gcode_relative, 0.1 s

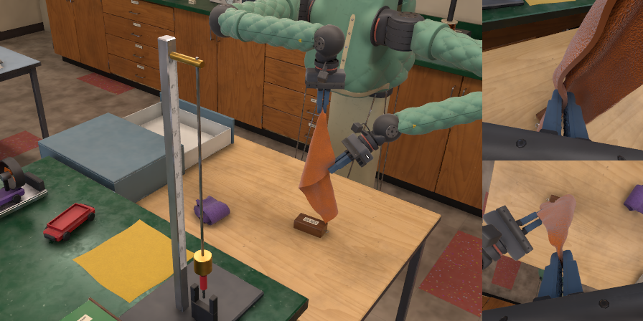R 727 302 417, 0 0 -100, 62 -78 0, 4. L 734 364 236, 63 -49 -60, -62 -78 -2, 5. Base. Camera 1966 1017 1065, -66 -55 -51, -64 76 2

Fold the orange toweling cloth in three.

T1 G91 G1 X4.8 Y-23.2 Z0.6 A0.0 B0.0 C2.2 S0.0
T2 G91 G1 X5.4 Y-13.4 Z7.4 A2.4 B1.4 C-2.6 S0.0
